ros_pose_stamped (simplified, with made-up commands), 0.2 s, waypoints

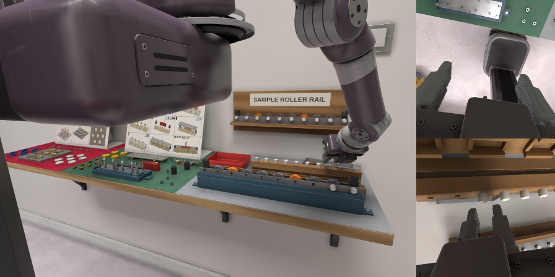R 587 -376 82, 74 26 -62, -33 95 0, 22. L 331 253 310, 0 0 -100, 0 -100 0, 94. Base. Camera -197 -317 326, 88 40 -24, 41 -91 -4
right_pose: {position: {x: 0.5874, y: -0.3761, z: 0.0817}, orientation: {x: -0.149, y: 0.887, z: 0.072, w: 0.432}}
right_gripper: {position: 0.0217}
left_pose: {position: {x: 0.3313, y: 0.2527, z: 0.3105}, orientation: {x: 1.000, y: 0.000, z: -0.001, w: 0.000}}
left_gripper: {position: 0.0940}
base: {forward: 0.0000, left: 0.0000, turn_left: 0.000}

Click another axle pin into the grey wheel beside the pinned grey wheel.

right_pose: {position: {x: 0.5874, y: -0.3761, z: 0.0722}, orientation: {x: -0.148, y: 0.887, z: 0.072, w: 0.432}}
left_pose: {position: {x: 0.3315, y: 0.2527, z: 0.3104}, orientation: {x: 1.000, y: 0.000, z: 0.000, w: 0.000}}
base: {forward: 0.0001, left: 0.0000, turn_left: 0.000}
